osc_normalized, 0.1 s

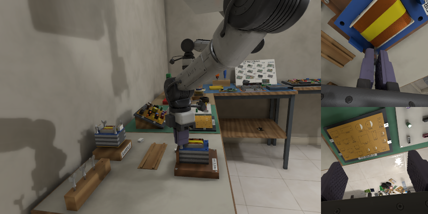R 143 -259 253, 0 0 -100, 1 -100 0, 94. L 78 270 107, 0 0 -100, -68 73 0, 7. Base. Camera -59 857 379, 32 -92 -25, -95 -31 -7

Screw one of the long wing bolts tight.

[0.000, 0.000, 0.000, 0.000, 0.000, 0.000, -1.00, 0.003, 0.000, 0.000, -0.001, -0.001, -0.361, 1.00, 0.000, 0.000, 0.000]
